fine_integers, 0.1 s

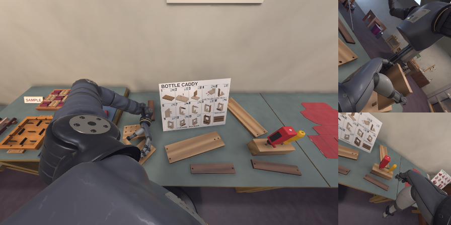R 471 -361 316, 0 0 -100, 88 48 0, 96, tips 15 -12 123, 21 106 124, 4 106 125, -13 107 122, -28 104 102. L 159 311 132, -100 -5 -4, -5 100 -1, 94, tips 16 11 123, 21 -97 125, 4 -98 125, -12 -99 122, -27 -88 109. Base. Head 40 51. Camera 108 49 646, 48 41 -77, 64 -77 0
47058,-36066,31632,-16038,-27005,43,9600,1496,-1207,12305,2111,10566,12423,395,10634,12532,-1254,10670,12162,-2815,10437,10222,15937,31121,13217,326,-16060,414,9359,1568,1089,12342,2090,-9748,12455,380,-9792,12517,-1234,-9858,12198,-2715,-8833,10946,0,0,0,6993,8861

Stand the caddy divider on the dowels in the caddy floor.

47067,-36084,31624,-16038,-27003,41,9600,1492,-1201,12307,2113,10562,12425,393,10631,12533,-1256,10666,12164,-2816,10434,10224,15903,30971,12640,207,-16120,333,7822,1668,-3004,12634,2010,-7295,12543,413,-8135,12435,-1240,-9435,12294,-2753,-8968,10855,1,0,1,6970,8867
